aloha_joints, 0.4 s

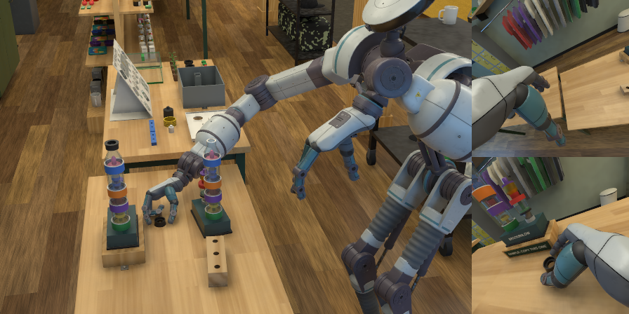R joints 63 57 -62 87 49 -7 84, 815 -288 16, 31 78 -54, 93 -38 -1, 33, tips 22 21 154, 22 95 155, 8 54 93. L joints 102 75 -44 110 77 -89 30, 662 458 503, 1 0 -100, -100 0 -1, 119, tips 22 14 152, 30 -130 154, 6 -130 154. Torso joints 450. Base. Camera 1311 1374 1123, -38 -81 -45, -90 43 -1
[1.780, 1.311, -0.774, 1.916, 1.348, -1.558, 0.516, 1.00, 0.022, 0.014, 0.152, 0.030, -0.130, 0.154, 0.006, -0.130, 0.154, 1.098, 0.988, -1.080, 1.523, 0.849, -0.122, 1.472, 0.28, 0.022, 0.021, 0.154, 0.022, 0.095, 0.155, 0.008, 0.054, 0.093, 0.450, 0.000, 0.000, 0.000]

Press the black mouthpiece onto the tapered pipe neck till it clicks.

[1.780, 1.310, -0.775, 1.916, 1.348, -1.558, 0.516, 1.00, 0.022, 0.014, 0.152, 0.030, -0.130, 0.154, 0.006, -0.130, 0.154, 1.098, 0.988, -1.082, 1.522, 0.850, -0.123, 1.472, 0.19, 0.021, 0.029, 0.154, 0.022, 0.088, 0.155, 0.008, 0.055, 0.093, 0.450, 0.000, 0.000, 0.000]
